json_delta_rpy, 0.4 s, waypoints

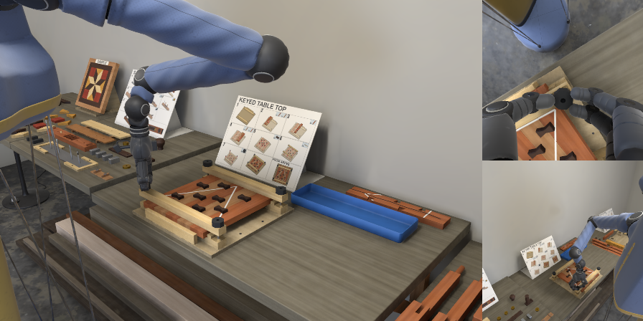R 408 -239 93, 0 1 -100, 86 50 0, 24, tips 0 -24 159, 15 22 160, -15 22 160. Base. Camera -776 -992 724, 88 31 -37, 32 -95 -2

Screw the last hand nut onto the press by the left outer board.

{"arm": {"position": {"x": -1.8, "y": 2.3, "z": -1.9}, "rotation": {"roll": -0.2, "pitch": 0.0, "yaw": -29.1}, "grip": 0.19, "thumb": {"thumb_x": 0.0, "thumb_y": -3.2, "thumb_z": -0.1}, "index": {"index_x": 0.0, "index_y": 3.0, "index_z": 0.0}, "middle": {"middle_x": 0.0, "middle_y": 3.1, "middle_z": 0.0}}}
